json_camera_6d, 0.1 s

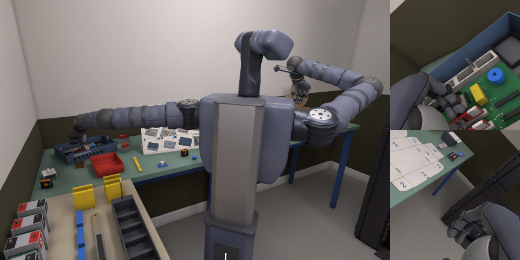R 534 -148 1185, -1 95 31, 76 -19 62, 29, tips 15 25 124, 24 69 125, 7 69 125, -10 40 66, -21 39 60. L -643 103 1270, -6 93 37, 73 29 -62, 7, tips 16 -37 123, 24 -59 125, 7 -59 124, -10 -42 58, -22 -41 53. Base. Camera 547, 1 -95 -31
{"right": {"position": [0.534, -0.148, 1.185], "rotation": [-0.650, -0.244, 0.719, 0.760, -0.191, 0.622], "gripper": 0.029, "thumb": [0.015, 0.025, 0.124], "index": [0.024, 0.069, 0.125], "middle": [0.007, 0.069, 0.125], "ring": [-0.010, 0.040, 0.066], "little": [-0.021, 0.039, 0.060]}, "left": {"position": [-0.643, 0.103, 1.270], "rotation": [0.677, -0.235, 0.698, 0.734, 0.286, -0.615], "gripper": 0.007, "thumb": [0.016, -0.037, 0.123], "index": [0.024, -0.059, 0.125], "middle": [0.007, -0.059, 0.124], "ring": [-0.010, -0.042, 0.058], "little": [-0.022, -0.041, 0.053]}, "base": [0.000, 0.000, 0.000]}

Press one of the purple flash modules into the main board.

{"right": {"position": [0.534, -0.148, 1.185], "rotation": [-0.650, -0.244, 0.719, 0.760, -0.191, 0.622], "gripper": 0.029, "thumb": [0.016, 0.025, 0.124], "index": [0.024, 0.069, 0.125], "middle": [0.007, 0.069, 0.125], "ring": [-0.010, 0.041, 0.066], "little": [-0.021, 0.039, 0.060]}, "left": {"position": [-0.641, 0.097, 1.268], "rotation": [0.676, -0.235, 0.698, 0.735, 0.286, -0.616], "gripper": 0.010, "thumb": [0.015, -0.033, 0.124], "index": [0.024, -0.058, 0.125], "middle": [0.007, -0.058, 0.125], "ring": [-0.010, -0.041, 0.062], "little": [-0.021, -0.040, 0.058]}, "base": [0.000, 0.000, -0.001]}
